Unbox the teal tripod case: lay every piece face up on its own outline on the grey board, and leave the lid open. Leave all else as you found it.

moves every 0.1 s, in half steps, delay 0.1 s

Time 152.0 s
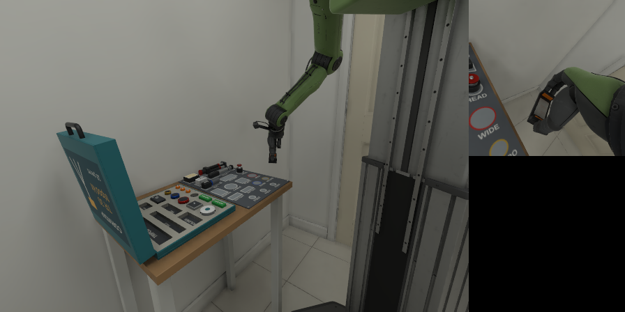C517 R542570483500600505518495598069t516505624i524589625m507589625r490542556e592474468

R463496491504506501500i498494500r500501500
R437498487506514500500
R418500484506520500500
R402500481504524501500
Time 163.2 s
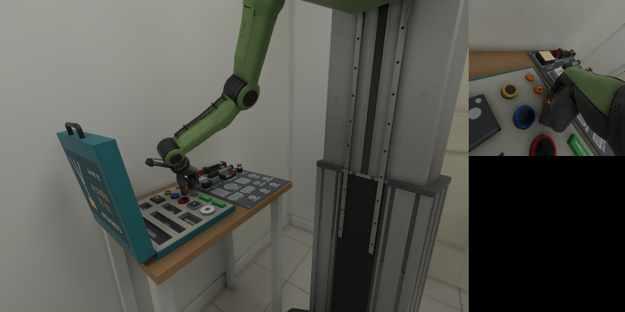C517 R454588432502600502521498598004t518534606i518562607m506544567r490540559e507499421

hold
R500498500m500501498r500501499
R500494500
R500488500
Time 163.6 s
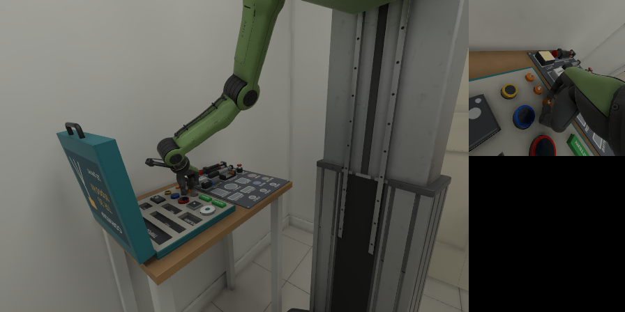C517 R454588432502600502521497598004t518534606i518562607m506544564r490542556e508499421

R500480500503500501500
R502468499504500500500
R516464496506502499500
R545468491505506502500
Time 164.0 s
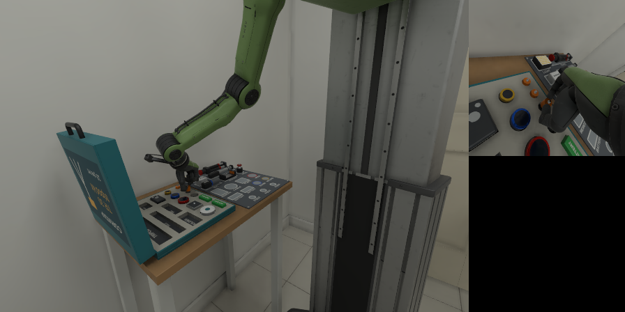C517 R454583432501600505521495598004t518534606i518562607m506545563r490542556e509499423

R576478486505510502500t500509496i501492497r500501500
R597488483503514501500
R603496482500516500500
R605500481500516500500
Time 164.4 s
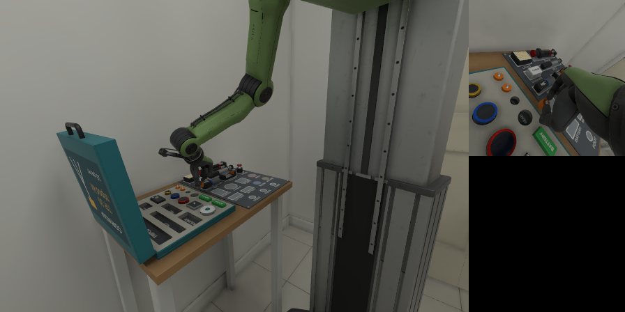C517 R471579429501600508529492595004t517534606i518561608m506545563r490543556e520498428

R605502481498516501500
R605502478497518499500
R606502480497518499500t501510495i502491495
R605502481496518500500
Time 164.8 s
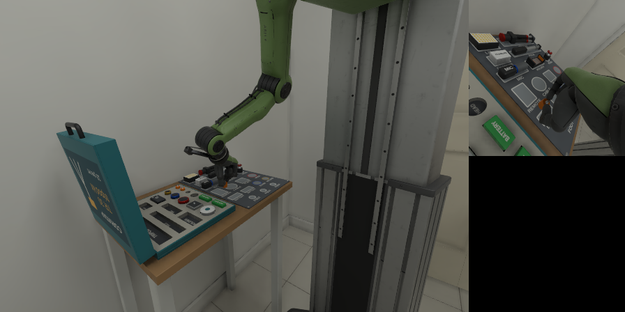C517 R493579425501600506540494591004t517534606i518561608m506545563r490543556e535497430

R598510482496518500500
R583522483495516498500
R559532488495512498500
R526540494497508499500
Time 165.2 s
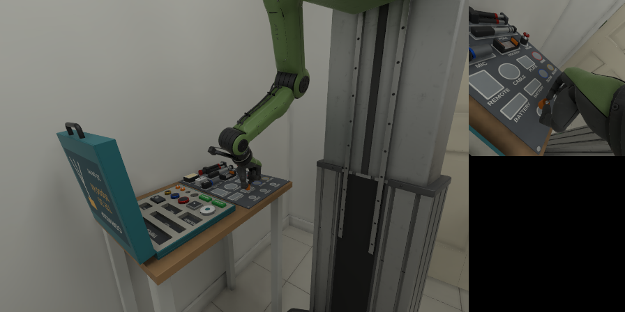C517 R512582422502600503551497586004t517534606i518561608m506545563r490543556e549494430

R505538497497504499500
R499526498
R499516498
R499510498
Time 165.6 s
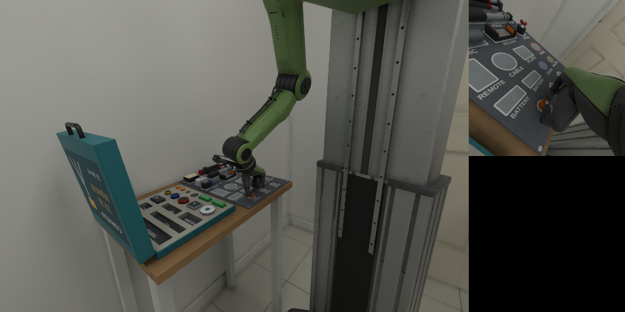C517 R514588422503600501553498585004t517534606i518561608m506545563r490543556e549496427

Rt501505498i501495498
R500508500t500500501i500500501
Rt500498501i500501501
Rt500496501i500503501
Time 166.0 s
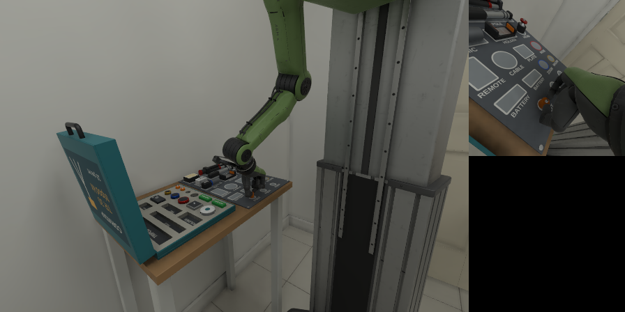C517 R514589421502600501553498584004t517534606i518562608m506545563r490543556e549496426

R500500500t500495501i499504500
Rt500494501i499505500m500499504r500499503
Rt500496500m500500506r500499505
Rm500500506r500499505
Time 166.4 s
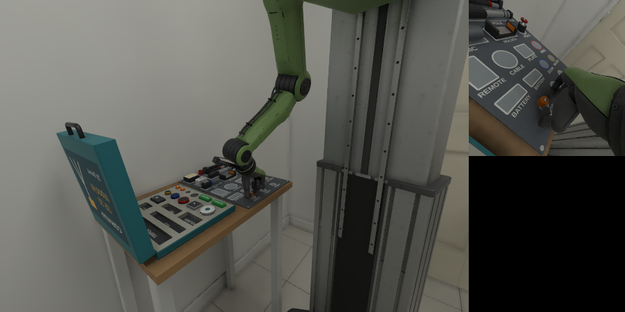C517 R514589422503600501553498584012t517528607i518567608m506544565r490542558e549496426

Rt500499499m500500506r500499505
Rm500499505r500499505
Rr500499504
Rm500500502
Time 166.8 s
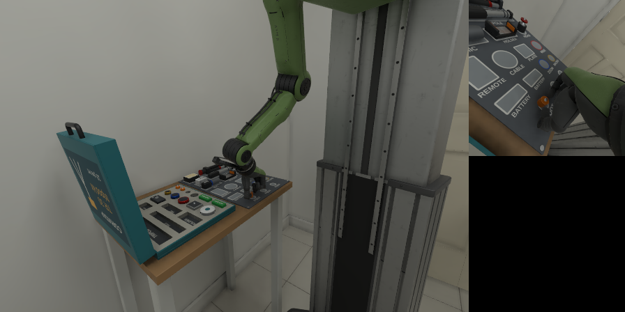C517 R514589422503600501553498585014t517527606i517568608m506543573r490541565e549496426

hold
hold
R500478500
R493458499503498501500
R463460494505498502500
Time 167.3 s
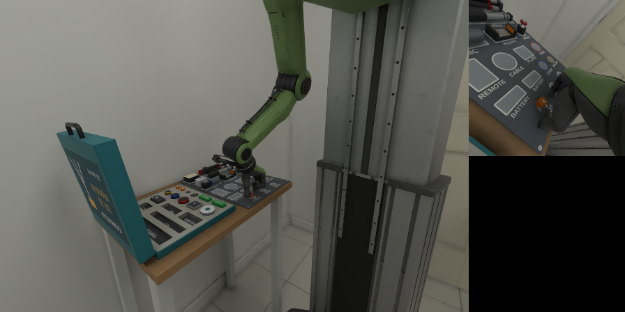C517 R513586422502600501553498585014t517527606i517568608m506544574r490540566e549496427

R427472488505496502500t499496500i499504499
R400486483505496502500t498489501i499510500
R391494483505496502500i499509500
R387498485505498502500
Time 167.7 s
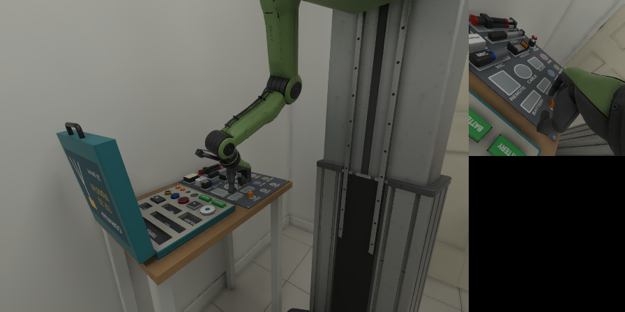C517 R498581419501600505551495586025t516519607i516575608m506544574r490540566e542498426

R388498487504498500500t500498500
R390500486503498501500
R388500487
R393500487
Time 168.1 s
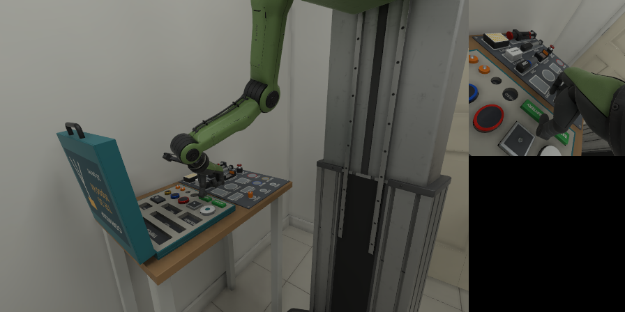C517 R474581416500600508550493586030t516516607i516578608m506544574r490540566e523503419

R402500487498500501500
R426504490496500502500
R453510495496500502500
R479508497
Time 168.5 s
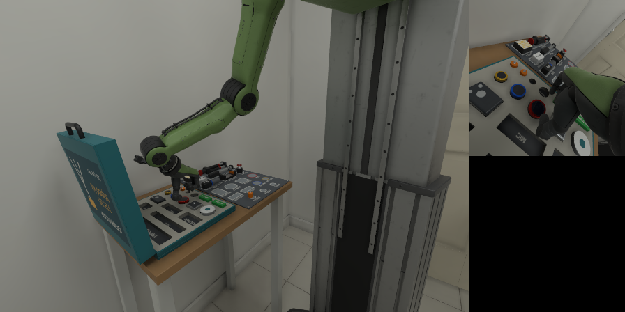C517 R456582414500600506550495586030t516516607i516578608m506544574r490540566e506503411

hold
hold
R500512500498500501500
R497524499
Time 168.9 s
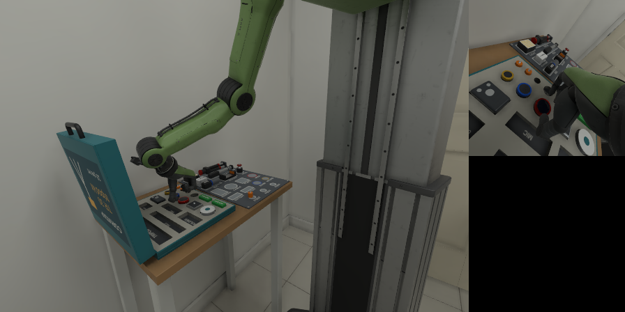C517 R454583413500600505550496586030t516516607i516578608m506544574r490540566e503502409

R499524498497502499500
R499516498
R500510500
R500506500
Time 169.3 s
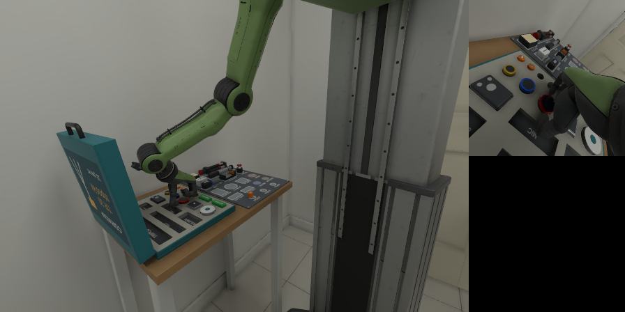C517 R453588413500600504551497586030t516516607i516578608m506544574r490540566e501502406

hold
R501504502500500500500
R501504502t500503500i500496500
Rt501505500i500495500
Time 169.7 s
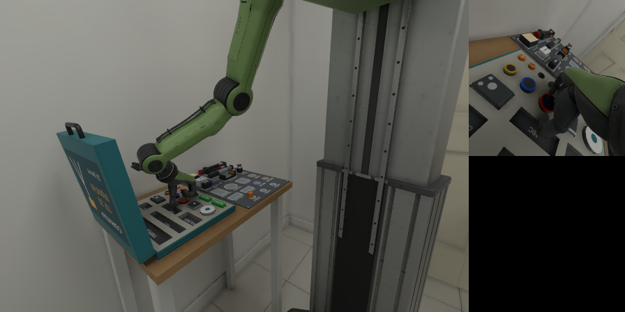C517 R453588413500600503551497586028t516517607i516578608m506544574r490540566e501502406

Ri500495500
Rt501504500i500499500
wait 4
Rt500502500i500496499
Rt500505499i501493498m500500497r500500497
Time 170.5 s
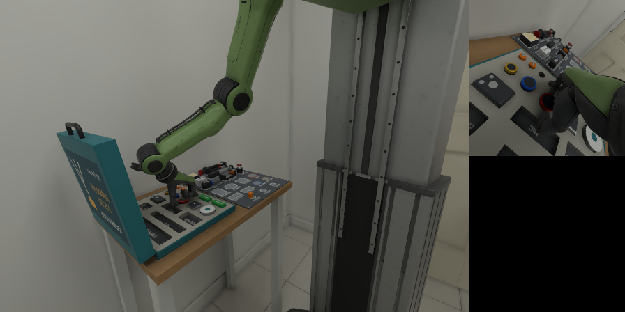C517 R453588413500600503551498586024t516520606i516574608m506544574r490540566e501502406

Rt501508498i502490496
Rm500500497r500500497
Rt501508499i501491498m500500497r500500497
Rm500500497
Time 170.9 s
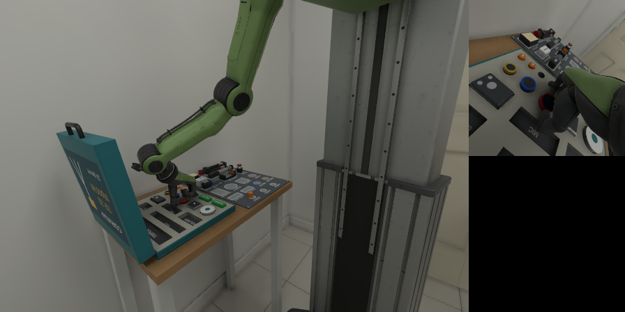C517 R453588413500600503551497586020t516523605i517571606m506544571r490541563e501502406

Rm500500497r500500497
Rm500500497r500501497
R501498502
R501496502m500500497r500501497
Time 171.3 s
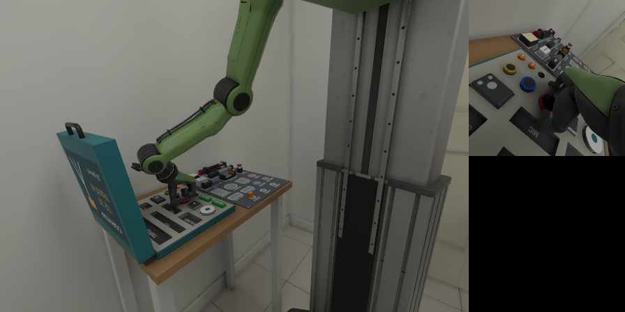C517 R453588413500600503551497586019t516523606i517571607m506544567r490541559e501502406

R501492502
R501484502502498499500
R501470502504498500500m500501498r500501499
R504460504504498500500
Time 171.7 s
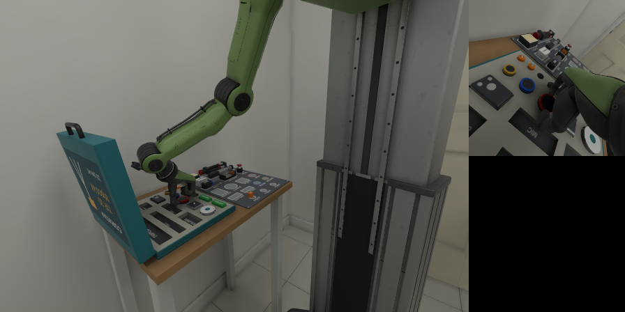C517 R453587413500600504550497586019t517523606i517571607m507544564r490542556e502503407

R522456522507494501500
R546458542507488501500
R568472564508486503500
R581488576508484503500
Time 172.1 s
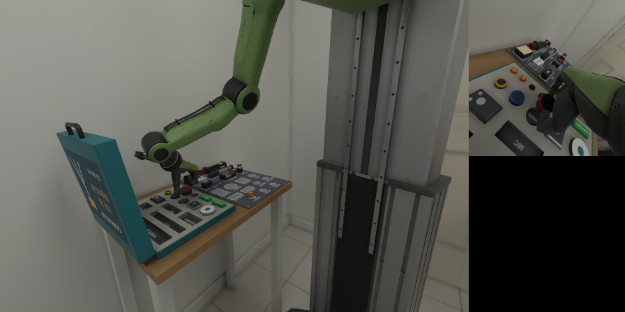C517 R458578418499600508546493588020t517523606i517571607m506545563r490543556e509502416

R583498581508484503500
R583500579505486502500
R583500579505486502500
R583500579503486501500
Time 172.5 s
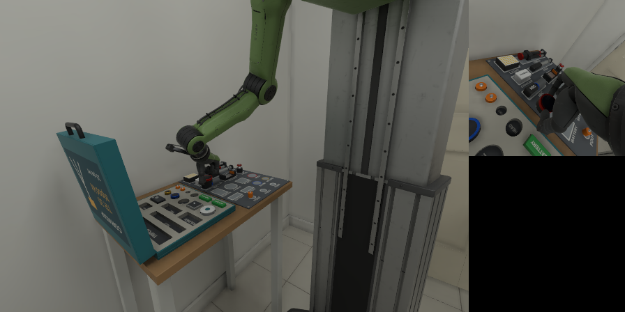C517 R475576434496599513536489593020t517523606i517571607m506545563r490543556e525496432

R583500581501486502500
R583500581500488500500
R583500581500488500500
R583500579497490499500
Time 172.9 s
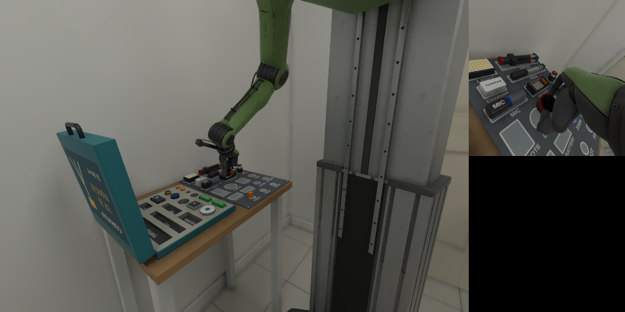C517 R493576452494599514527488596020t517523606i517571607m506545563r490543556e537484446

R583500581496490497500
R581504580494492496500
R571518570491494496500
R556536554491496496500
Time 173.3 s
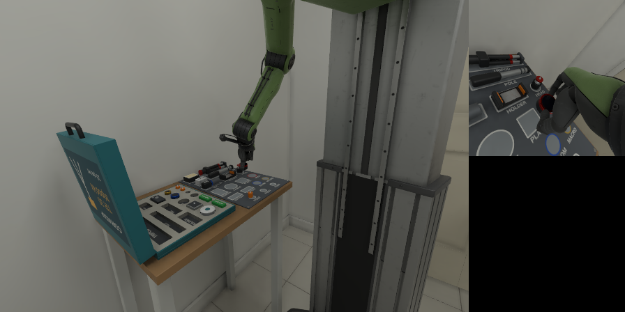C517 R510577469494599511519491598020t517523606i517571607m506545563r490543556e545471455

R531546531493498495500
R510546511496500496500
R499534498
R499520498
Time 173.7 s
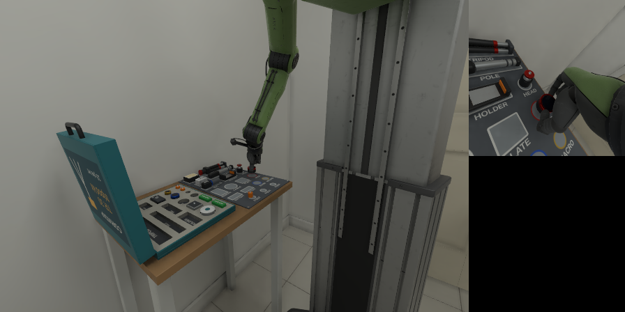C517 R518586476497600505517496598020t517523606i517571607m506545563r490543556e547473453

R500512500
R500508500498500501500t500506498i501494498
Rt500502499i500498499
R502500499t500499500i500501500
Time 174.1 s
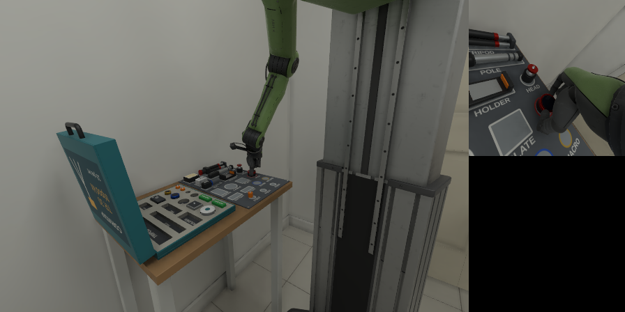C517 R517589476497600504518496598020t517523606i517571607m506545563r490543556e547476451

Rt500498500i500502500
Rt500496500i500503500
R500500500t499495501i499504500
Ri499504500m500499505r500498504
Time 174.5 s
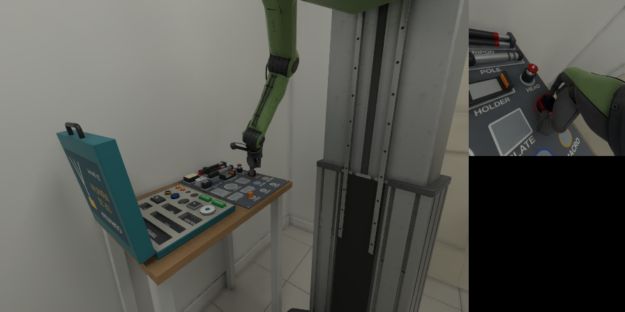C517 R518589476497600504518497598023t517521606i517573608m506545563r490543556e547476451

Rm500499506r500497506
Rt500499500m500500506r500498508
Rm500500506
Rm500500505r500500504
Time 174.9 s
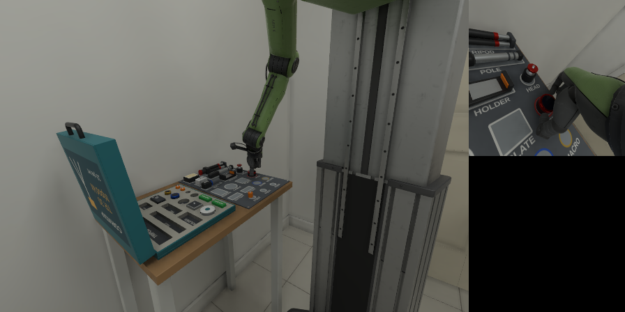C517 R517589476497600504518497598028t516517607i516577608m506544569r490540562e547476451

hold
Rm500500502
hold
hold
R500480500502498499500
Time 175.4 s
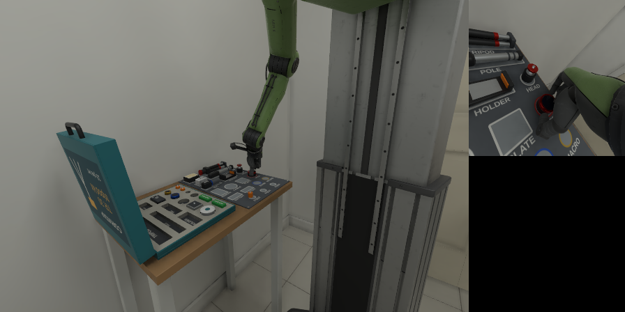C517 R517589476497600504518497598029t516517607i516577608m506544574r490540566e547476451

R497458499502494499500
R484450490499484498500
R467454483496472496500t501505499i501496500
R449468474494466492500t501506499i501495500
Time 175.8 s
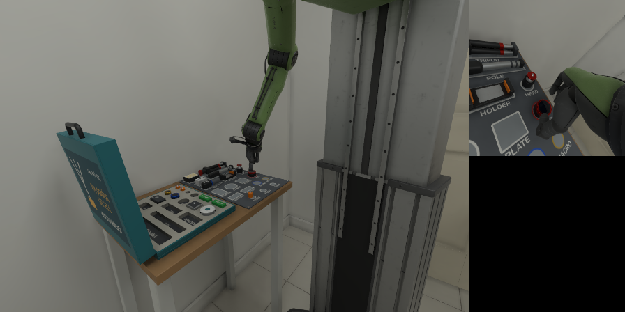C517 R515581475498600504510496599029t516517607i516577608m506544574r490540566e547470456

R436484467494464492500i501495500
R430496464492464493500i500496500
R428498464493464495500t500501500i500498500
R430498464493464495500t499497500
